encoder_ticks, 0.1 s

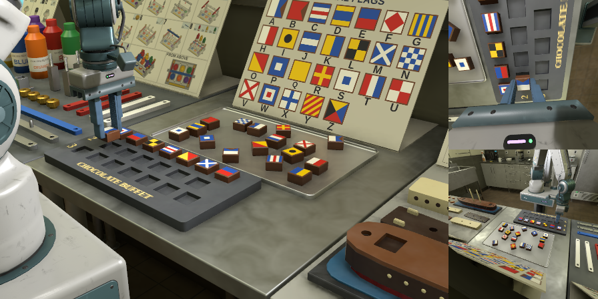R joints -27 34 18 116 -19 33 -38, 398 302 56, 0 0 -100, -99 -10 0, 29. Torso joints 528. Camera -62 -542 423, 61 68 -41, 74 -67 -2
1740,2434,2254,3364,1834,2424,1618,29,528

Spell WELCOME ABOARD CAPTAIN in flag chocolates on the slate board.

1737,2440,2251,3364,1831,2418,1620,0,528
